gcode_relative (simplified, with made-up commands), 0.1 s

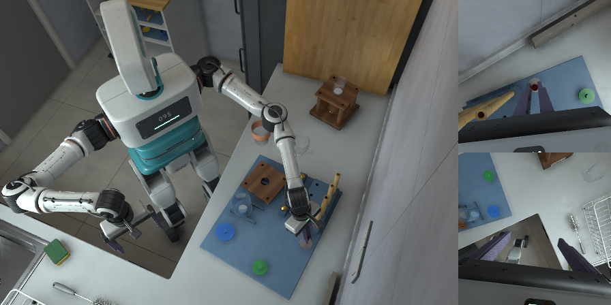R 429 -272 1095, 0 0 -100, 0 -100 0, 128. L 684 221 872, 24 5 -97, 20 -98 0, 17. Base. Camera 981 -167 2198, -49 23 -84, 55 83 -10

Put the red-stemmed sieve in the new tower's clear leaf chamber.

T2 G91 G1 X-8.7 Y3.9 Z2.1 A-0.1 B0.0 C0.3 S11.3
